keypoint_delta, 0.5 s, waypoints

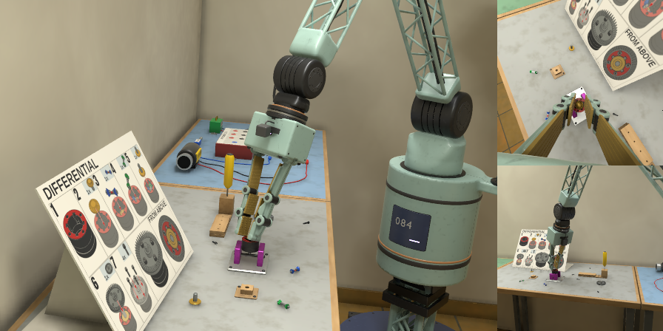R 40 497 1256, -24 93 -26, -73 0 68, 24. Base. Camera 584, 2 28 96, 100 -7 0

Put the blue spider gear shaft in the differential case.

R520477486519507511510507519 B500500500
